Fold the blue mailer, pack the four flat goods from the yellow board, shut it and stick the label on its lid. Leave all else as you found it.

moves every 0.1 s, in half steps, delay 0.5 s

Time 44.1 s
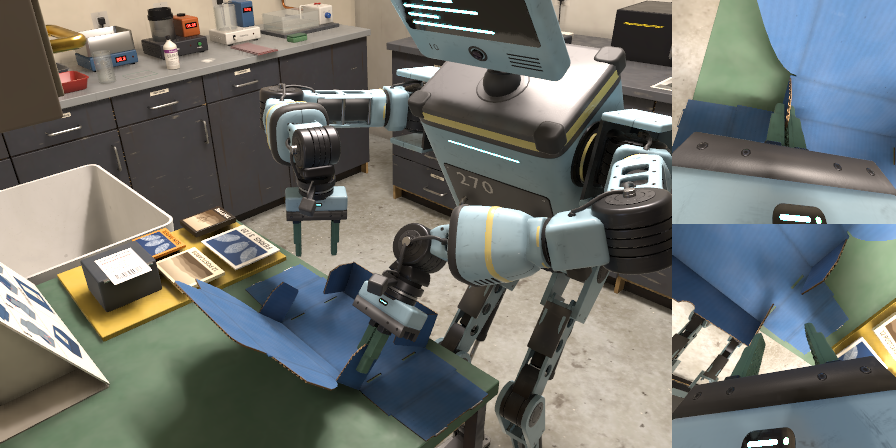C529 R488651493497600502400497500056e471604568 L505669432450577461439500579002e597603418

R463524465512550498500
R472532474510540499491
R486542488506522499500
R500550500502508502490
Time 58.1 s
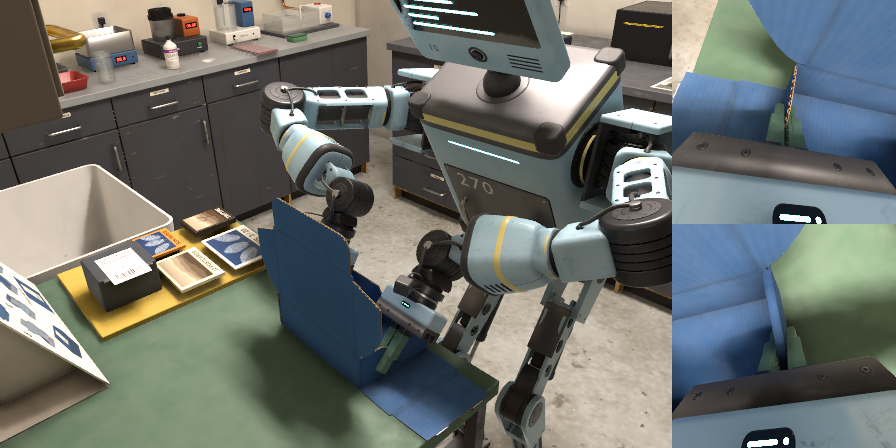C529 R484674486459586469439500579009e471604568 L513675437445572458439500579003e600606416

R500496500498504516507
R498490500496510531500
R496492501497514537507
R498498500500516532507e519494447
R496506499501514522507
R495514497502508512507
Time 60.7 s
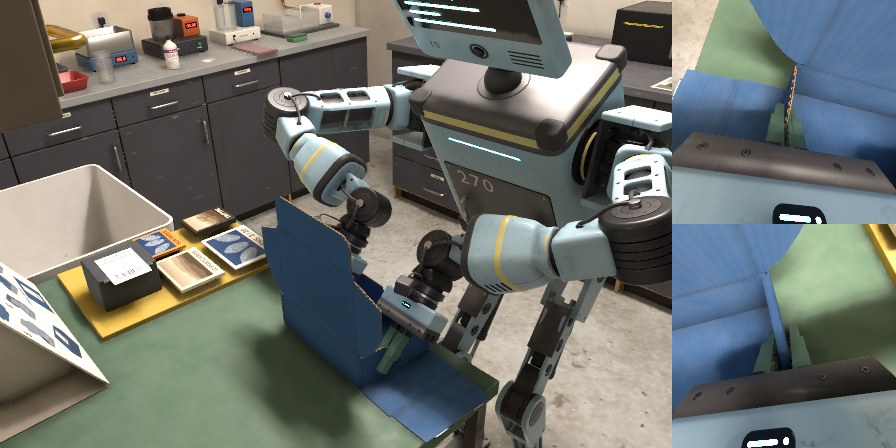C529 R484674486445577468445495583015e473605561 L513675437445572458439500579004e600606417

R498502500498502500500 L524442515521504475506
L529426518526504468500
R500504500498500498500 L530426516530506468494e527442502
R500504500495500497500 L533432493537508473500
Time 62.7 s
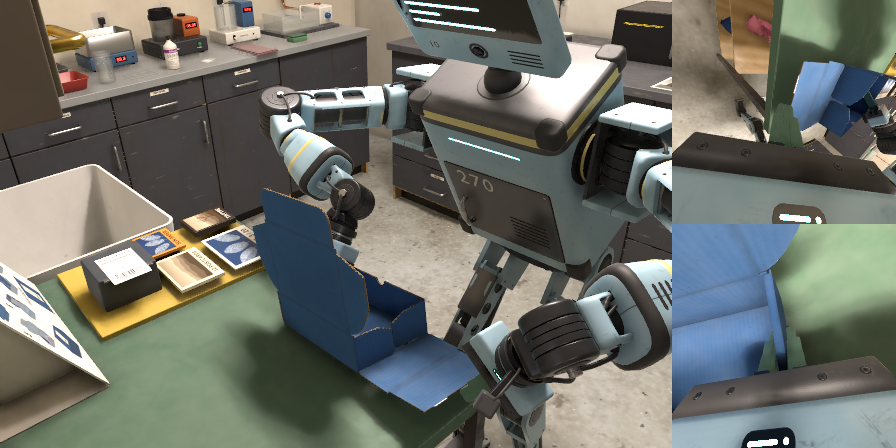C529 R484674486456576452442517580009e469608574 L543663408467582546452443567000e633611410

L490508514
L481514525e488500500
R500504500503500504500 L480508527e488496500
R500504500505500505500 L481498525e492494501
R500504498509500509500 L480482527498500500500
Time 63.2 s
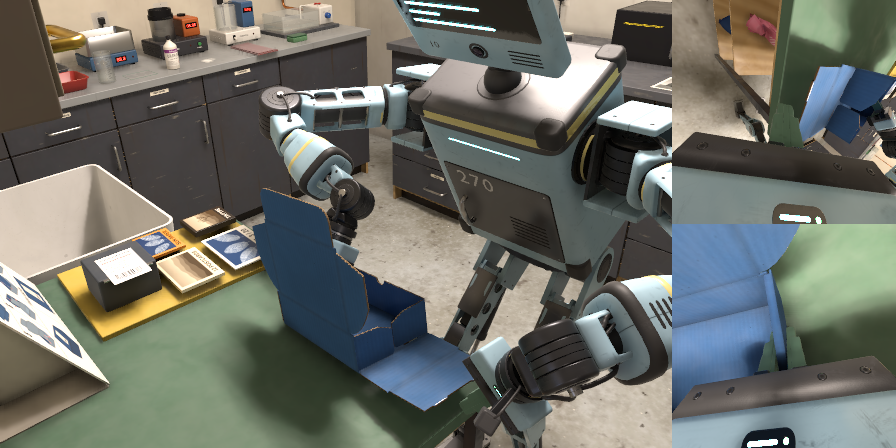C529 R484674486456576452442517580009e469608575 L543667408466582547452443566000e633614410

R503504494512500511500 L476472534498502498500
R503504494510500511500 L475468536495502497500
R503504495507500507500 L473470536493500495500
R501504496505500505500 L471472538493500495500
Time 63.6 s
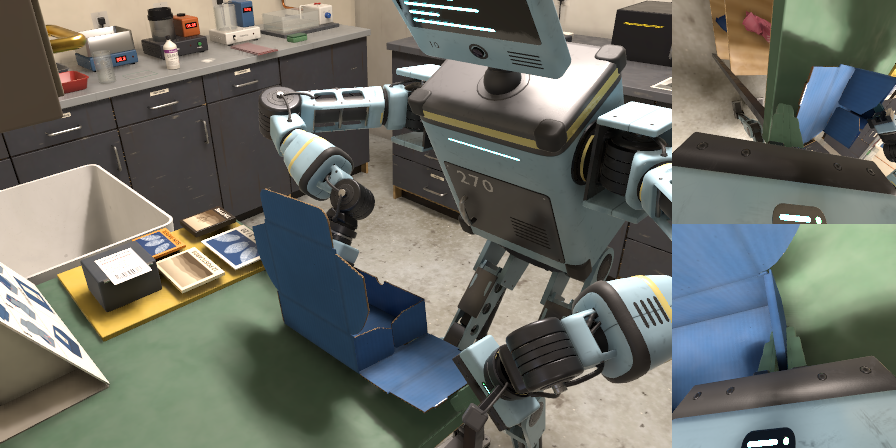C529 R484674486456576453442516580009e470608574 L540669412467582547452443566000e632614410

R501504496503500504500 L471474540493500495510
L471478540497500496507e470480504
L472484534500500500518e474486504
L481498523502502502500e484496502
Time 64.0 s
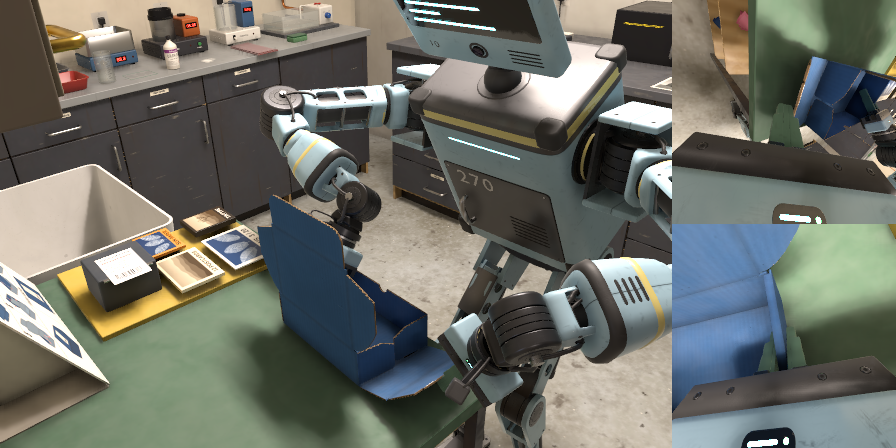C529 R484674486450577460442504581009e471606568 L536663418468584544451445568000e629611410

L489508512505500503537
L497514505505500503500
L497516505505500503529
L491518511507500505500
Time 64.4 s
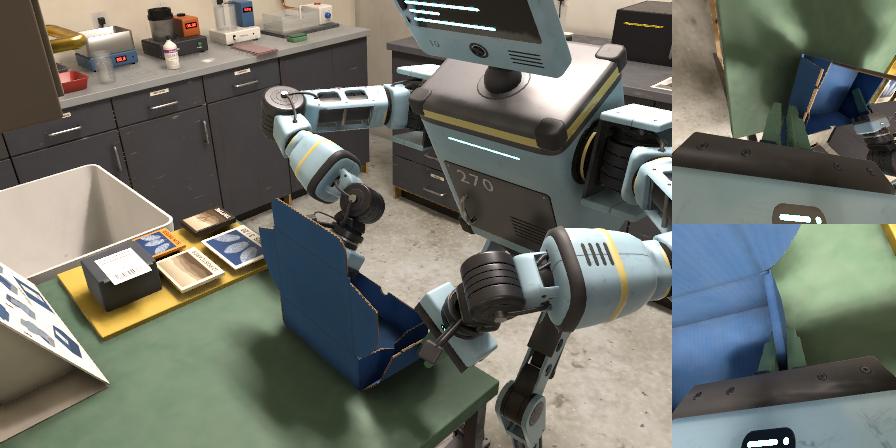C529 R484674485448577463442500581009e472605566 L530657426471587540449450570004e623607410

L486520518507500505500
L482518527
L474514534502500500492
L473508536498500498500
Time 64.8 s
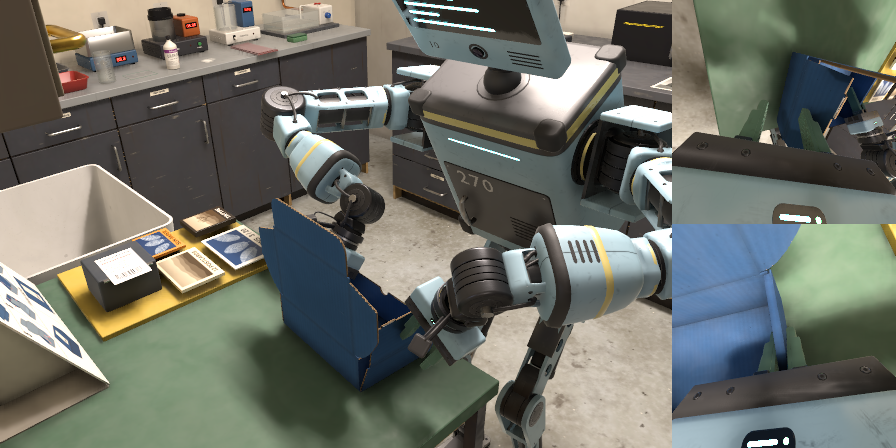C529 R484674485448577463442500581009e472606566 L527658429469585543450447569046e621607411

L471506538493500495489
L471506538487500492500e453472513
L475510536478500487492e446462518
L482514527468500486500
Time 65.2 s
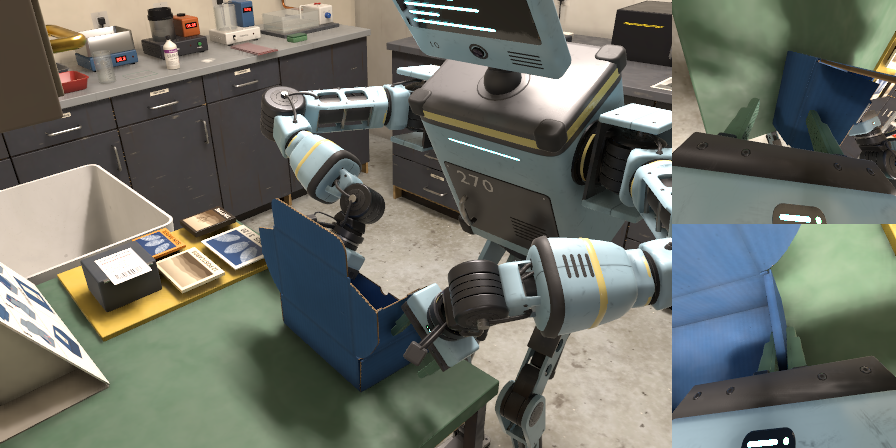C529 R484674485448577463442500581009e472606566 L525662433467582546452443567066e620610411

L488520516458498488500
L495520505454496492500
L498516500455496494500
L500514498453494496500
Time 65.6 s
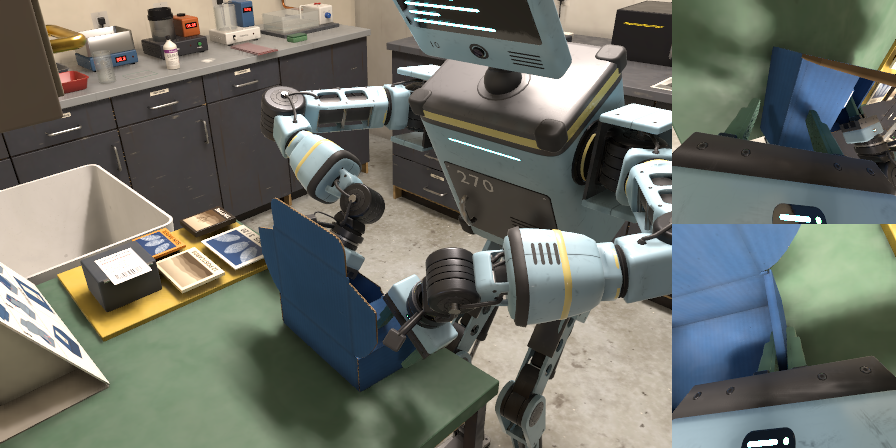C529 R484674485448577463442500581009e472605566 L519663441469585542450448569066e613608412

L499512496453492498496e456456532
L501512492454490502500
L503514490455490508495
L502520488458490514500
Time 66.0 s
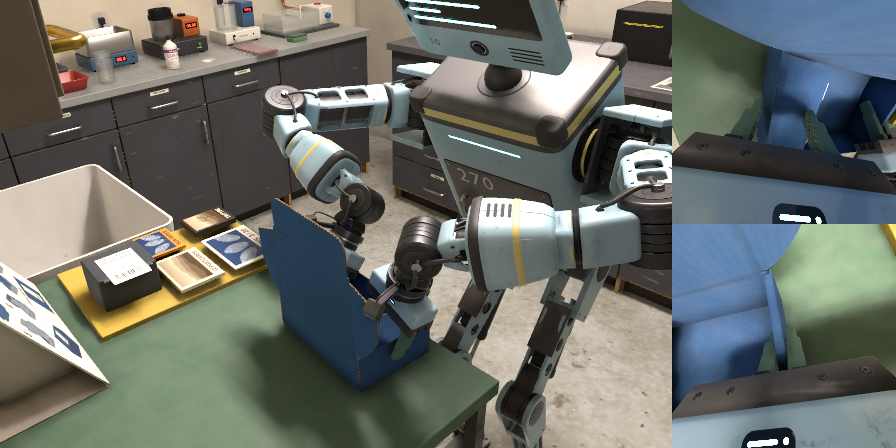C529 R484674485448577463442500581009e472605566 L516667445476596516445474580057e603599417

L504528487462490515492
L505524489477494509500
L505520495494498501488
L506518497504502497500
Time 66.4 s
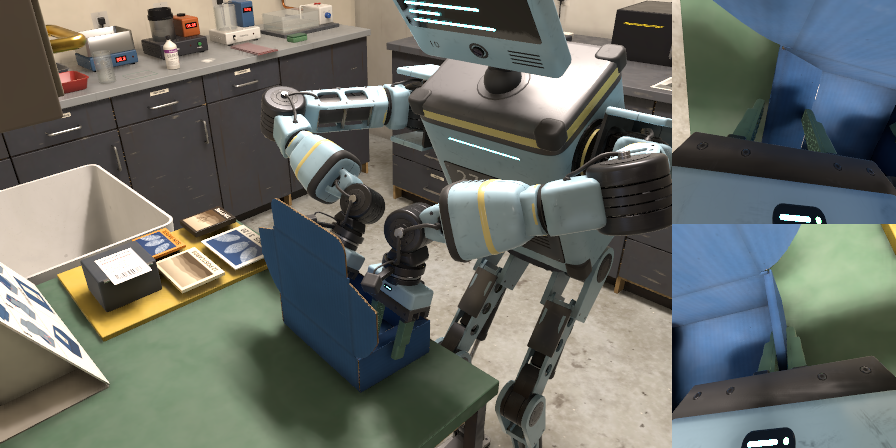C529 R484674485448577463442500581009e472606566 L517669444477595481441502580054e594590423

L504518497506504501490
L505520495508506503490
L507520493510506503490e522506485
L509518493506502501490e515504490
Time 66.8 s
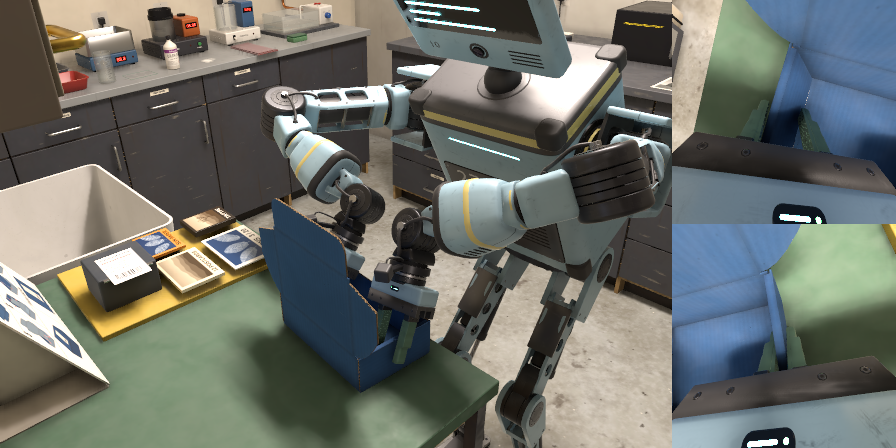C529 R484674485448577463442500581009e472606566 L517672441470585456435516574042e589589426

L509518493502500498490
L509516491502500498490
L509514493504502499490
L507514493504504499490
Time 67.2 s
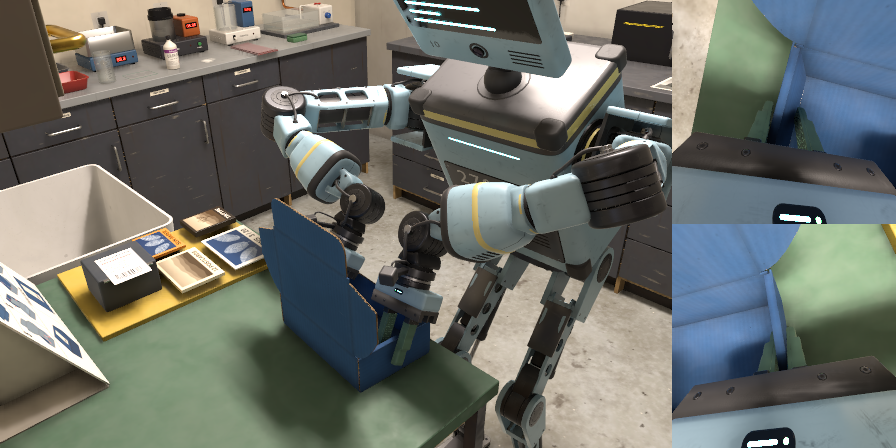C529 R484674485448577463442500581009e472606566 L518673441465585461437510577031e593590424

R500504500500500502500 L507512493502502500491
L505512493502500498492
L505512495499500494492
L505512495497500494493
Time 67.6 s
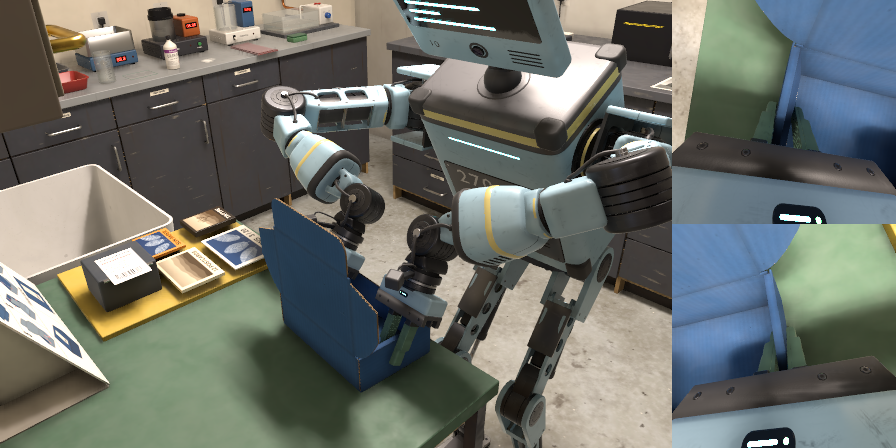C529 R484674485448577462442500581009e472606566 L518673441460585466440503580022e597590421

L503512495497500494493
L505512495497500494493
hold
hold
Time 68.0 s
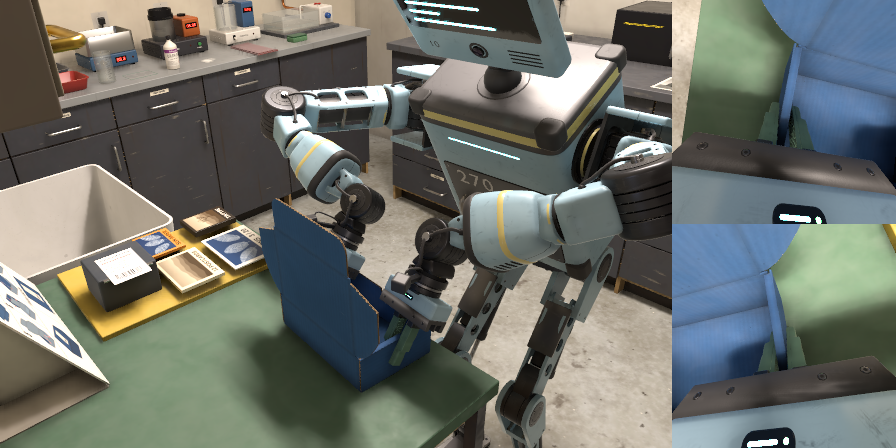C529 R484674485448577463441500581009e472606566 L518673440456585471442498581015e600591419

L502512498499500496495
L502510498499500496495
L502506498497498496495
L500500498496498499500
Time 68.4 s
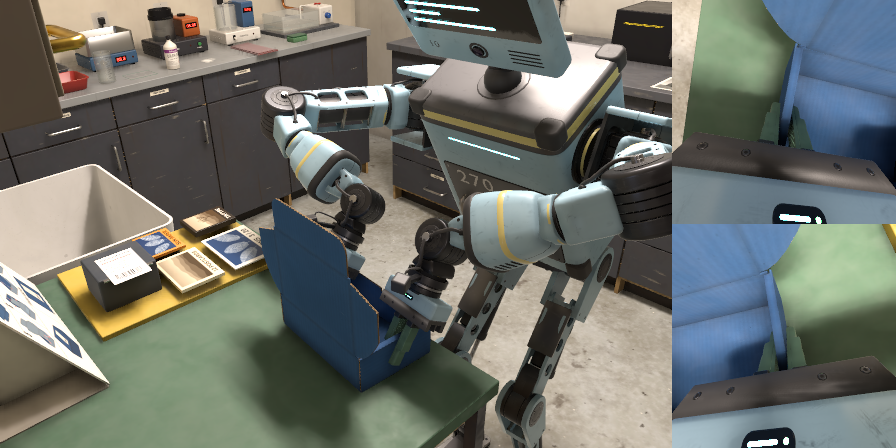C529 R484674485448577463442500581009e472606566 L518673440456585470442498581012e600591419

L500496498496498501500
L500492498496500503500
L498492498496500503500
L498496498
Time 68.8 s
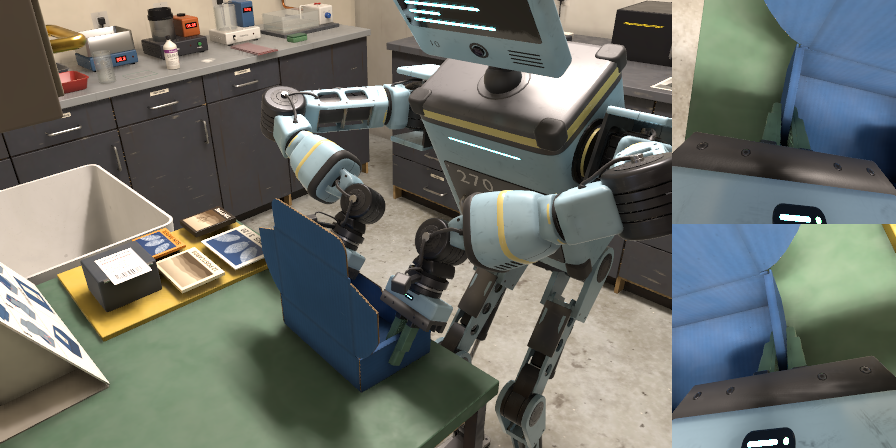C529 R484674485448577463442500581009e472606566 L518673440457585470441499581009e600591420

hold
hold
L499502496487494506507
L501506496477490509500
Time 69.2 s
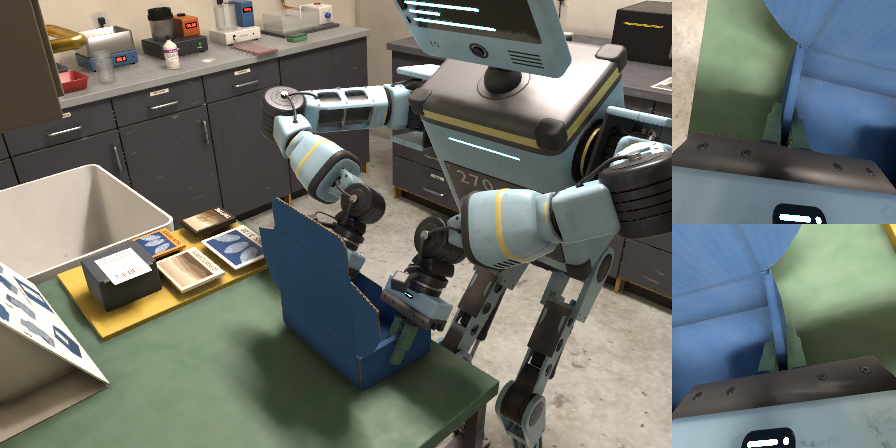C529 R484674485448577462441500581009e472606566 L519672440458585468441501581009e599591420

L503508494471486510500
L501508496471484506507e455502522
L502514498478486503507e457506522
L500522498490492501507e473512512
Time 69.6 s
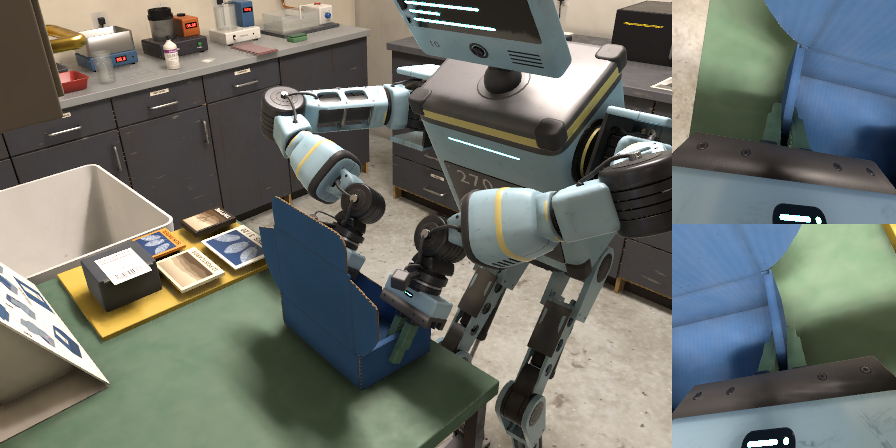C529 R484674485448576462441501581009e472606566 L519672440457584467441502581009e599591420

L498532498494494501507
L497540496496496499500
L495542497497496496507
L495542497
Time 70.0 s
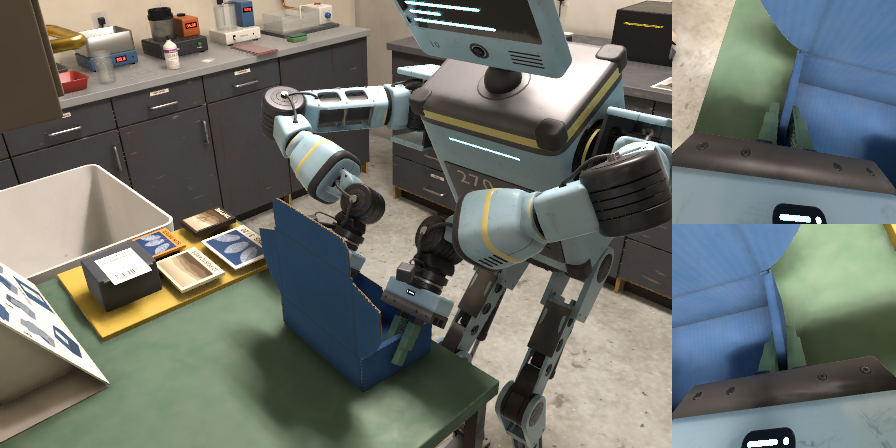C529 R484674485449577462441500581009e472606566 L519672439456575451435511575016e594591422

L495538497496496499507
L495536495
hold
hold
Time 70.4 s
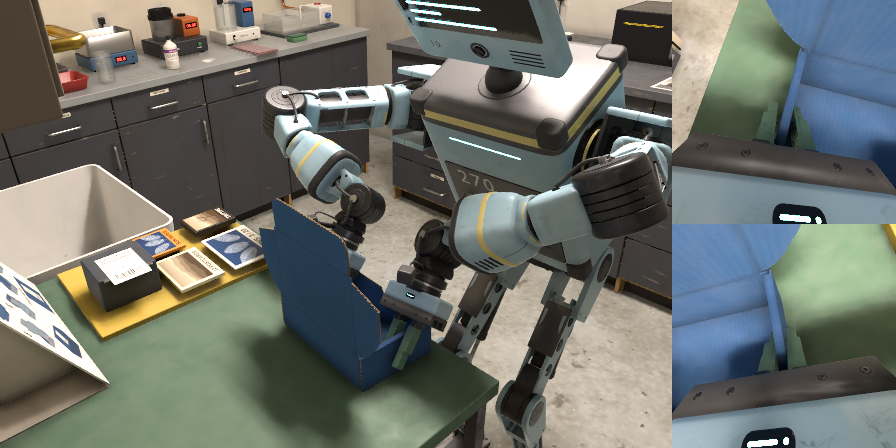C529 R484674485448577463441500581009e472606566 L519674439456574449434511574020e592593423

L495520495496498503510
L495506497499500504493
R498504498 L494500497508510511485
L492494501518518512507e547498475
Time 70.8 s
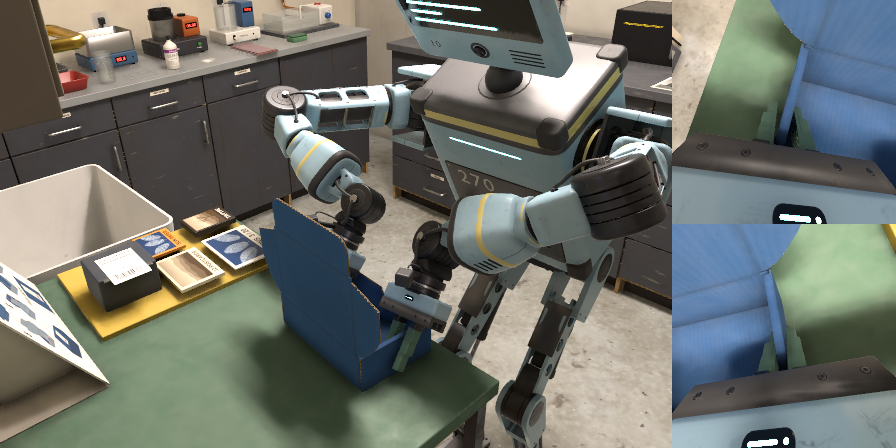C529 R484674485448577463441500581009e472606566 L519675439457575450434512574020e592593423

L501476504518512500500e537474489
R498504498 L509452505510500486515e515452508
R489502495500498500500 L516440510511498478500
R478500489500496500500 L520436511515502478500
